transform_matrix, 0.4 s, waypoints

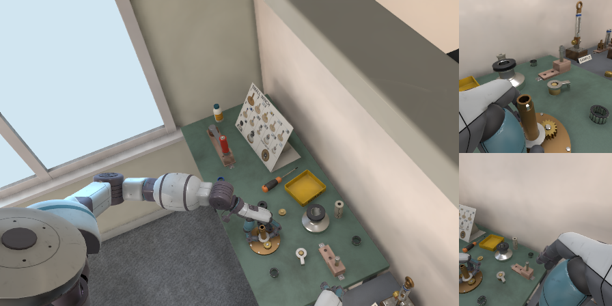R 595 -194 316, -12 45 -88, 97 26 0, 119, tips 21 -14 152, 30 130 154, 6 130 155. L 625 184 19, -8 -40 -91, -97 26 -3, 23, tips 25 -28 133, 25 -87 135, 9 -55 79. Camera 399 -511 1438, 15 62 -77, 90 -40 -15
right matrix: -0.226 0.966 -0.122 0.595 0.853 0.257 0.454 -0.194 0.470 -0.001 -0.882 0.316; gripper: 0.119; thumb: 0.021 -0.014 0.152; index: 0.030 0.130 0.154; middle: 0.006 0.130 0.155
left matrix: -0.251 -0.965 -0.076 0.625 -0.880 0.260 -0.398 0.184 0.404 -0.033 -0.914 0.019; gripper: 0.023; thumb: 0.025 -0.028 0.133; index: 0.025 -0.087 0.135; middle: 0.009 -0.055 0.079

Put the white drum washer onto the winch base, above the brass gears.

right matrix: -0.226 0.966 -0.122 0.595 0.853 0.257 0.454 -0.194 0.471 -0.001 -0.882 0.316
left matrix: -0.250 -0.965 -0.075 0.625 -0.880 0.259 -0.397 0.185 0.403 -0.033 -0.915 0.019; thumb: 0.025 -0.027 0.133; index: 0.025 -0.088 0.135
